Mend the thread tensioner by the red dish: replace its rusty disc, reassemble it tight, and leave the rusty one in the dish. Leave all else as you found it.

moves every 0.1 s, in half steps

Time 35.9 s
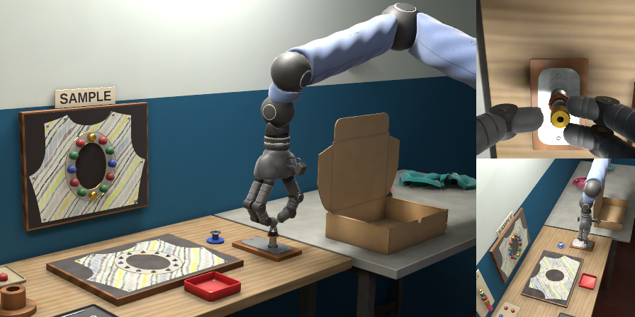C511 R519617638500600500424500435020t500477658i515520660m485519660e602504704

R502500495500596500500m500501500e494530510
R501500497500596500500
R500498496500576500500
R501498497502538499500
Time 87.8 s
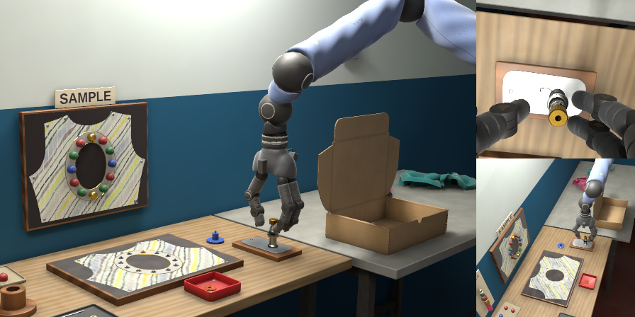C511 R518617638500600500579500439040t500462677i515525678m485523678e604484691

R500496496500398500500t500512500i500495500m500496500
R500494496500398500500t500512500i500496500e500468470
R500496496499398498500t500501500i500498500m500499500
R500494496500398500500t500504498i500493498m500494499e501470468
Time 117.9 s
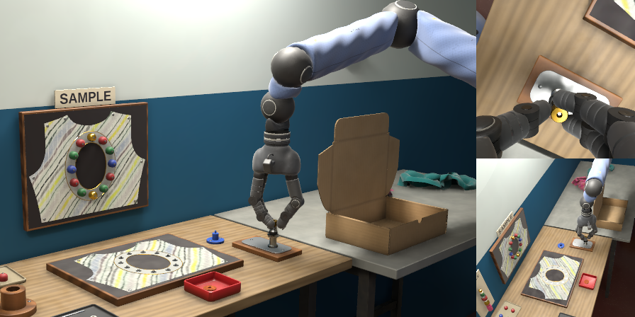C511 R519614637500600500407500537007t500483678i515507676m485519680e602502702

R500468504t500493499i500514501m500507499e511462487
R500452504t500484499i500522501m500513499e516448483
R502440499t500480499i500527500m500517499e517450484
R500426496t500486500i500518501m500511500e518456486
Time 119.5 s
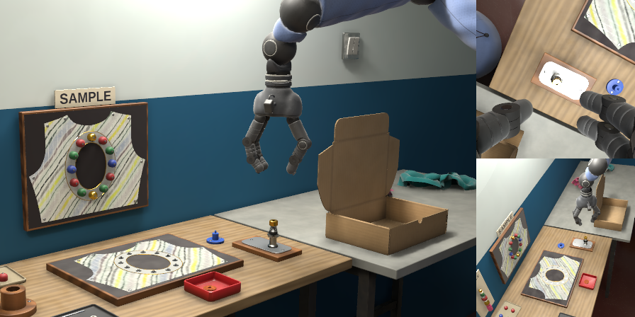C511 R519582638500600500408500538050t500463677i515536678m485536678e613474692

hold
hold
hold
hold
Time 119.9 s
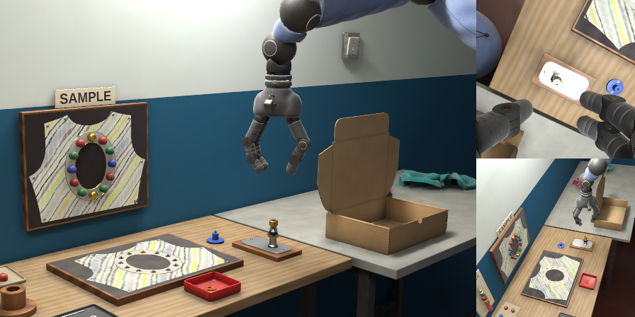C511 R519582638500600500408500538050t500463677i515536678m485536678e613474692

done
